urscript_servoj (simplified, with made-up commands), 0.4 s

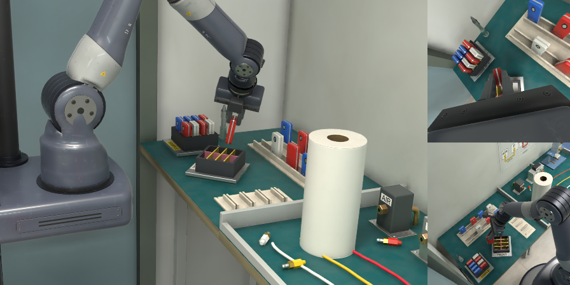R joints -2 33 100 48 47 92, 492 134 125, 15 54 -83, 85 -50 -18, 15. Torso joints 468. Base. Camera -234 -1405 677, 38 86 -34, 92 -39 3
servoj([-0.0326, 0.5843, 1.7432, 0.8304, 0.8129, 1.5982])
rq_move(221)
set_torso([0.468])
set_base([0.000, 0.000, 0.0000])

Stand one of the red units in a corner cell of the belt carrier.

servoj([0.0811, 0.4432, 1.9961, 0.9294, 0.7659, 1.5834])
rq_move(230)
set_base([0.000, 0.000, -0.0002])
